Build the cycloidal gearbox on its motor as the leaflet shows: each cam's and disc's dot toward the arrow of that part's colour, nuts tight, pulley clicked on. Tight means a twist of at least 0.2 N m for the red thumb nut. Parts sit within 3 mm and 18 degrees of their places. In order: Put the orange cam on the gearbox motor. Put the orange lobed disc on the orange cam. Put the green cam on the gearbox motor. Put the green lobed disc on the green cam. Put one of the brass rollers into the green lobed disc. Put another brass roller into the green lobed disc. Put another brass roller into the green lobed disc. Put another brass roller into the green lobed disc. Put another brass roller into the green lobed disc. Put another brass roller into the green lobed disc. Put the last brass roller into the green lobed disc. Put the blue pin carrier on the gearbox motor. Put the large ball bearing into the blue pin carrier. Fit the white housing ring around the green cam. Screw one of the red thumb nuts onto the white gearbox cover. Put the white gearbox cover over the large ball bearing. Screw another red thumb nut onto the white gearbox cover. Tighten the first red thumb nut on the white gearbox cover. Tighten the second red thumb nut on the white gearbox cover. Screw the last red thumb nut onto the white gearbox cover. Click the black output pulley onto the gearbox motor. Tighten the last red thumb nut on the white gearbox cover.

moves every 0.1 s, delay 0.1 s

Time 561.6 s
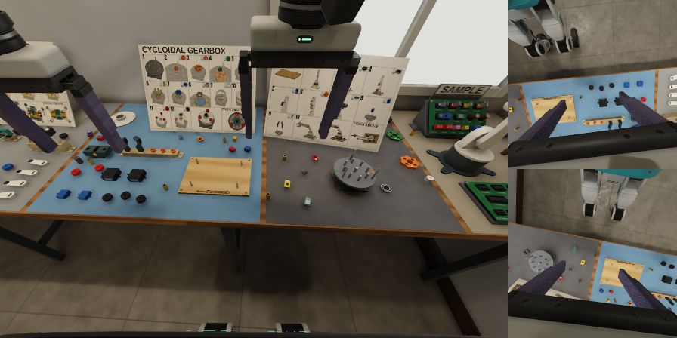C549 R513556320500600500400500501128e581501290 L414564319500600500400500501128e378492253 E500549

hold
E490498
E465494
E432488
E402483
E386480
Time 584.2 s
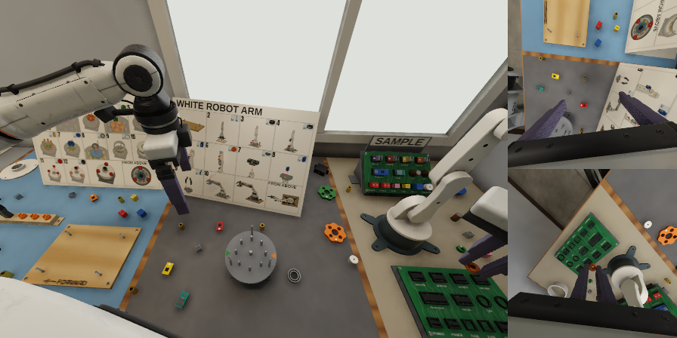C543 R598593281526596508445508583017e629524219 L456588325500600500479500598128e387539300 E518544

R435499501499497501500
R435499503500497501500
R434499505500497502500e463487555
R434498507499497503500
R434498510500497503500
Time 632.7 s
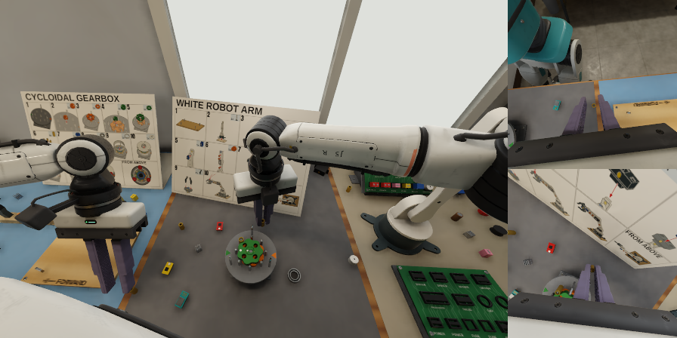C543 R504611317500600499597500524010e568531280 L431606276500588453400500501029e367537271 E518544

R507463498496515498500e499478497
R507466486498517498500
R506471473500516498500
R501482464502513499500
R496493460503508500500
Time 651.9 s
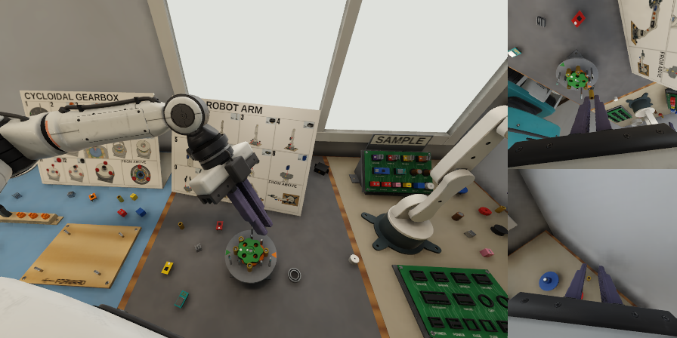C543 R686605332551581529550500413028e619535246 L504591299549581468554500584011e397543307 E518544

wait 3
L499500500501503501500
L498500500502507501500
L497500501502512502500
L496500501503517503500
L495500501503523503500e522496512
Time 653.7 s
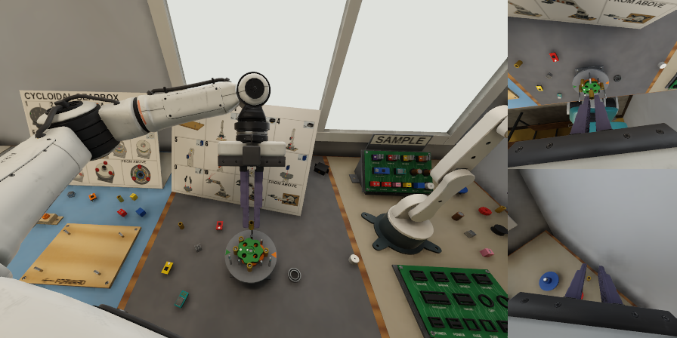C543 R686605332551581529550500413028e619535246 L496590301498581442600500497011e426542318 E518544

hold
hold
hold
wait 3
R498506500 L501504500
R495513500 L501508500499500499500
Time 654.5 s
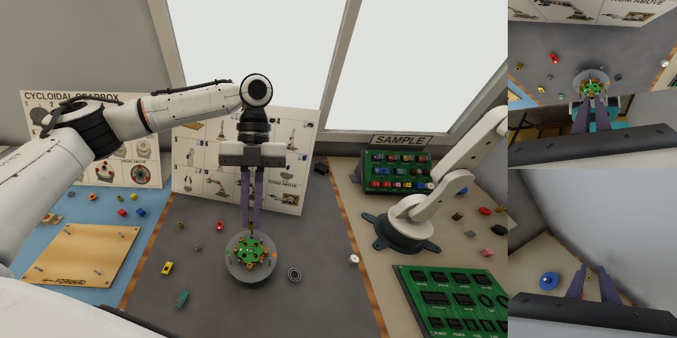C543 R686605332551581529550500413028e619535246 L496590301497581442600500495011e427543318 E518544

R495519500 L501514500500500499500
R496521500 L500518500502500500500
R498518500 L500518499
R500513499 L500516500501499500500
R500506500 L500515501e498503499
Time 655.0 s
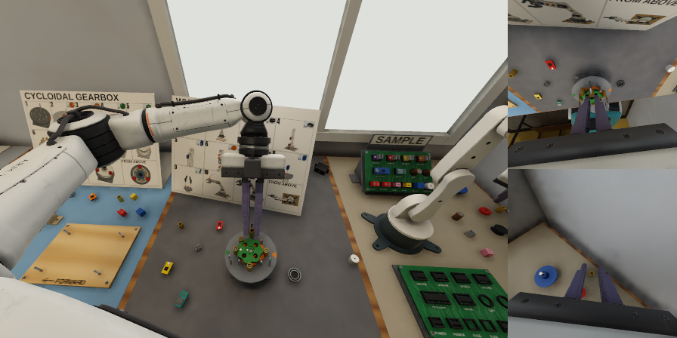C543 R684615332551581529550500413028e618539247 L497599301497582442600500495011e427547317 E518544

L500513500
L500507500
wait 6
L500500501
hold
hold
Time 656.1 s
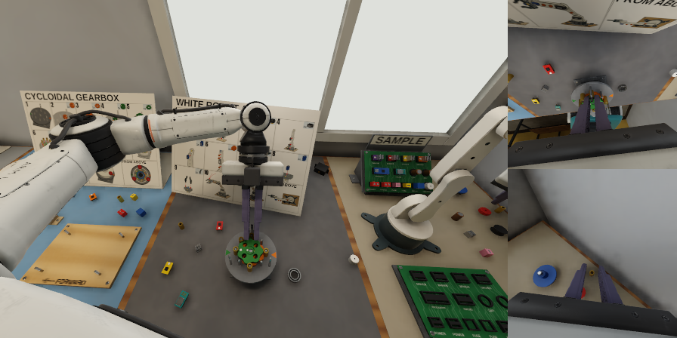C543 R684616332551581529550500413028e618540247 L496603301498582443600500496011e426548317 E518544

L501500501496500499500
R500500500500500500471 L501499501493500498510
L501500501495500498507
hold
L501500501500500500500
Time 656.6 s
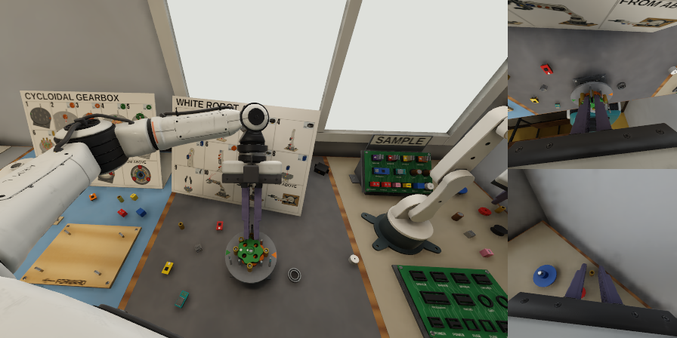C543 R684616332551581529550500413028e618540247 L496603301499577437600498496011e427550317 E518544

L500500500
hold
hold
hold
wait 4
R500493500 L500492499
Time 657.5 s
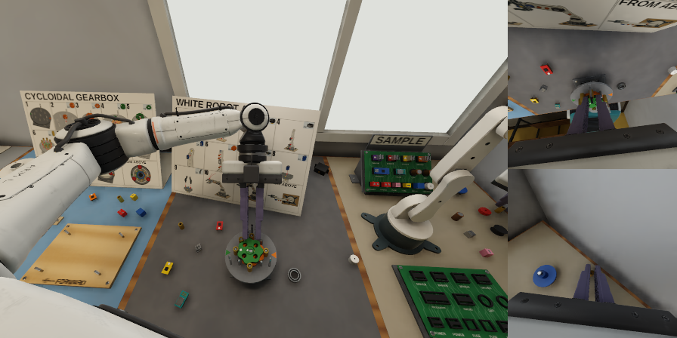C543 R684616332551581529550500413010e618540247 L497603301499578437600498496018e427550317 E518544

R500483500 L499484500
R498471498 L496476501
R493463495500498500500 L492474503502499501510
R484462488499495501500e513472473 L479479508504496503500e482483498
R473467480498493502500 L465487513506493505500
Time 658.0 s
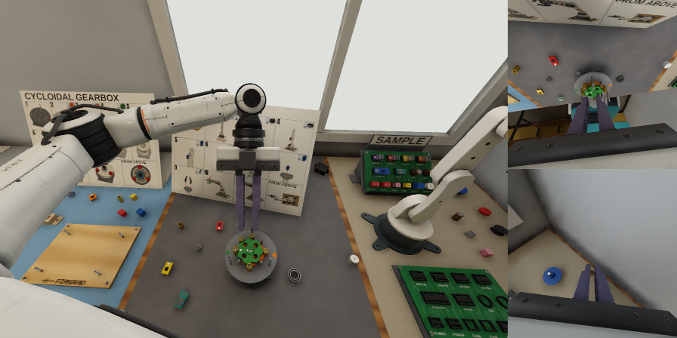C543 R681602330551581530552500414010e621533242 L494593302499579439600499497018e425546317 E518544

R461475472497490502500 L451496518509491506500
R452482467497488503500 L441502521511489508500
R447489465497487504500 L437505523512487508500e449490477
R444494465497486504500 L437506524512487507500e451489473
R442497467497487504500 L436506524512487507500
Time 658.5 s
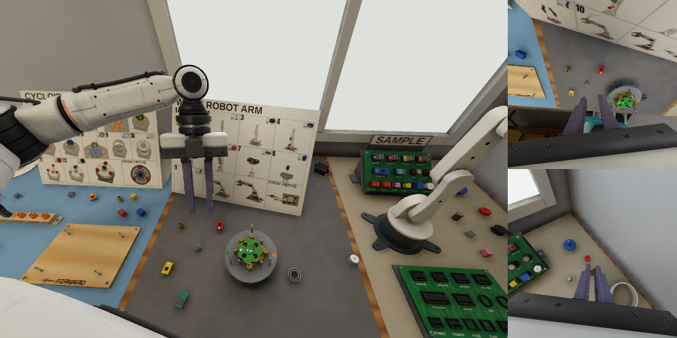C543 R657591314541584537569499427010e629524217 L464592313500589455598509519028e401539309 E518544

R441496470497488505500 L436506524512487506500
R440494473497488505500e500502477 L436506524512487505500
R438492476497489506500 L436506523512487505500
R436490480497490507500 L437505524512486505500
R436489484496491507500 L437506525512486504500
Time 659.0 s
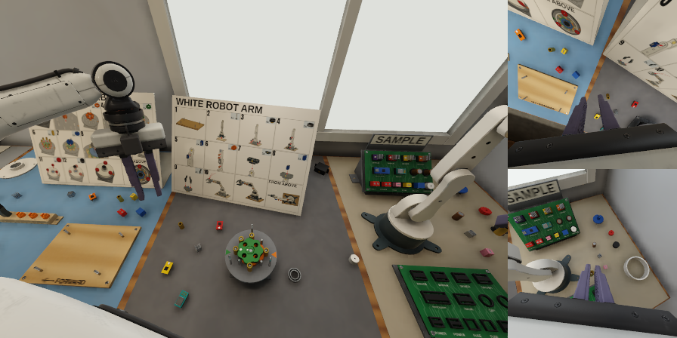C543 R624586299525588541583503444010e630527200 L428595326500597476588511546028e378537290 E518544

R435487488496492507500 L437507525513486503500
R434485492497492508500 L440508523512486502500
R434485495497491508500e497479521 L449514519510488501500
R434486497497491508500 L462519515508491501500
R433487500497490507500 L478521509505495501500
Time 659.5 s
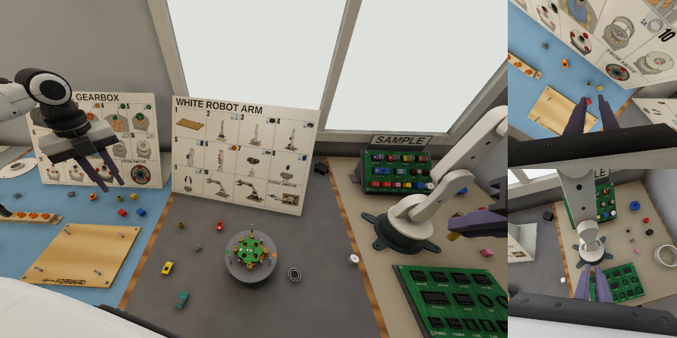C543 R589579293507592539590511458010e630521206 L397601338501600497573502568028e367536272 E518544

R432489502498489506500 L490518504
R432491504500487506500e486477537 L498510501
R432494505501485505500e483478538 L500503500
R432498507503483503500e479481542
R432503508505481501500e476486545
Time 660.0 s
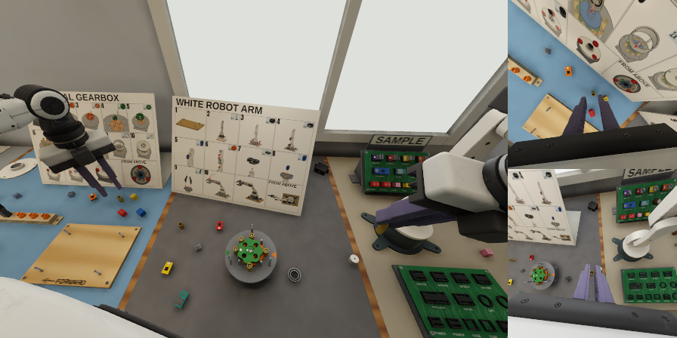C543 R553574295491592538596518480010e623508226 L393607340500600500571500570028e366536270 E518544

R433508508508479500500e472490545
R433512508510477498500e467493546
R435517508512476496500e462497547
R439521509513476495500e458501546
R448523507511479495500
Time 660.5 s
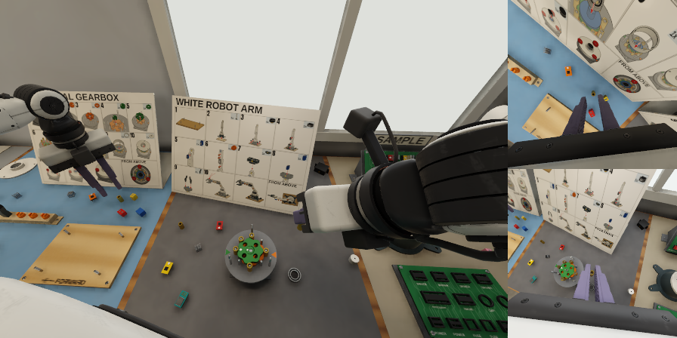C543 R517580299479586547597511523010e605502251 L393607340500600500571500570028e366536270 E518544

R458522505510483495500
R473520503507488497500
R485516502504494499500
R494509501
R498503501501499500500
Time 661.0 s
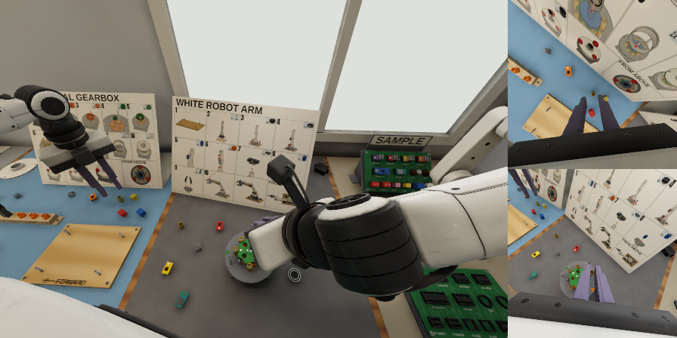C543 R501591301473581552589500545010e589507267 L393607340500600500571500570028e366536270 E518544

hold
hold
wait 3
R500507500
R500514500e496506504
R500517500
